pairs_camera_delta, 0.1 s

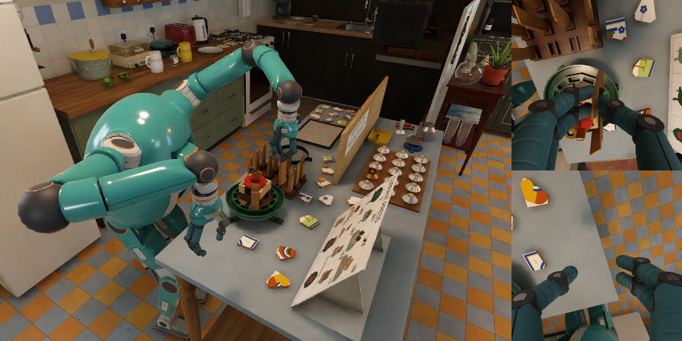R -119 186 820, -1 83 56, -71 39 -59, 45, tips 0 -32 145, 12 31 147, -12 31 147. L 95 -49 1100, -3 81 59, 71 43 -55, 0, tips 0 7 145, 12 -10 146, -12 -10 146. Base. Camera 803, 1 -82 -57

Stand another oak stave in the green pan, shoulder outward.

R: position x=+0 y=+0 z=+0 rotation rx=+0.1 ry=+0.0 rz=+0.0 grip=-1 thumb thumb_x=+0 thumb_y=+1 thumb_z=+0 index index_x=+0 index_y=+0 index_z=+0 middle middle_x=+0 middle_y=+0 middle_z=+0 | L: position x=-27 y=+27 z=-45 rotation rx=+0.3 ry=+6.7 rz=+5.3 thumb thumb_x=+0 thumb_y=-23 thumb_z=-14 index index_x=+0 index_y=+19 index_z=-9 middle middle_x=+0 middle_y=+19 middle_z=-9 | base forward=+0 left=+0 turn_left=+0.0
